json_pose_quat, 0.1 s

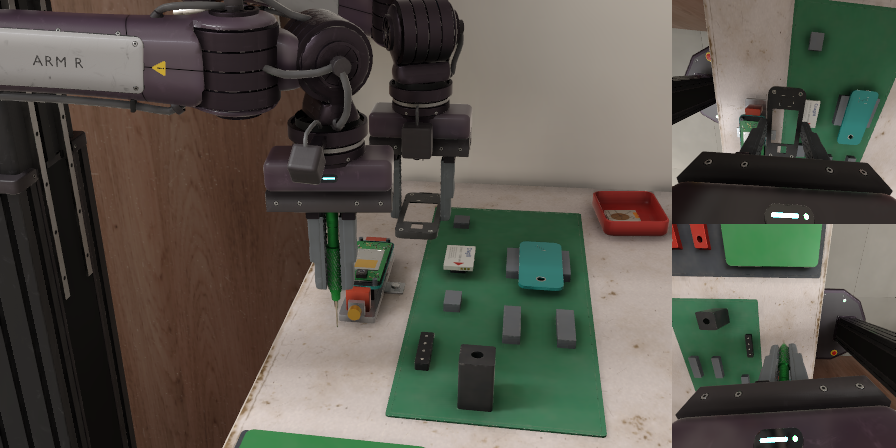R 301 -147 108, 0 0 -100, -99 -11 0, 13. L 354 82 77, 0 1 -100, 100 1 0, 47. Base. Camera 465 -847 496, -20 88 -42, 98 21 -4
{"right": {"position": [0.301, -0.147, 0.108], "rotation": [0.002, -0.744, 0.668, -0.001], "gripper": 0.013}, "left": {"position": [0.354, 0.082, 0.077], "rotation": [0.001, -0.705, -0.710, -0.003], "gripper": 0.047}, "base": [0.000, 0.000, 0.000]}

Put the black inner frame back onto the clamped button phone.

{"right": {"gripper": 0.000}, "left": {"position": [0.321, 0.045, 0.076], "rotation": [0.000, -0.705, -0.710, 0.000], "gripper": 0.039}}
